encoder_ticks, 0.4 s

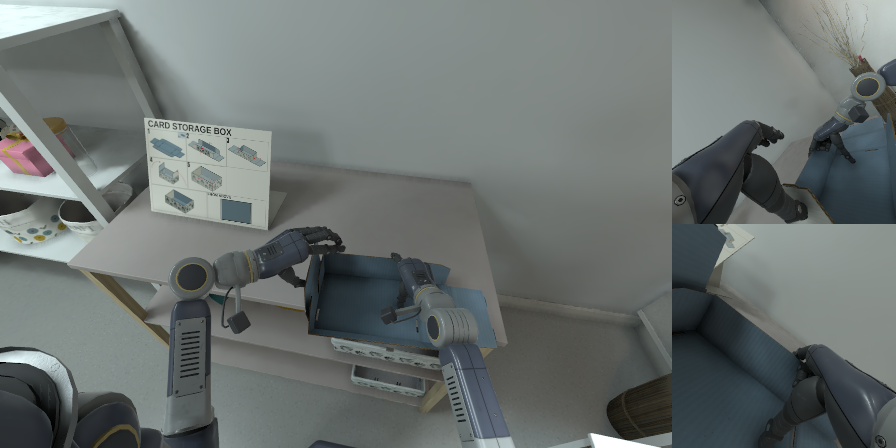R joints 21 3 -34 94 10 -34 -5, 540 -71 839, 40 19 -90, 87 22 44, 79, tips 15 -16 121, 15 111 121, 6 44 74, -10 40 66, -22 39 59. L joints 11 2 6 114 69 -78 -59, 446 105 986, 40 -50 -76, -47 60 -65, 96, tips 14 9 122, 21 -104 125, 4 -106 125, -13 -107 122, -28 -104 102. Torso joints 601. Base. Camera 110 14 1464, 69 12 -72, 17 -99 0
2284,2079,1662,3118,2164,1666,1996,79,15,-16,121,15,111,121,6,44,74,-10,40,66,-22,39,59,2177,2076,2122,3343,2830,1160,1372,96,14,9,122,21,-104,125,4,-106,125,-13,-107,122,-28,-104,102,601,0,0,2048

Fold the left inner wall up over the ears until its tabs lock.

2283,2083,1660,3097,2170,1660,1990,63,15,-16,121,16,91,127,6,46,77,-10,40,66,-21,39,59,2272,1981,2218,3410,2817,1150,1393,96,16,8,123,21,-106,125,4,-106,126,-13,-107,122,-28,-104,102,600,0,0,2048
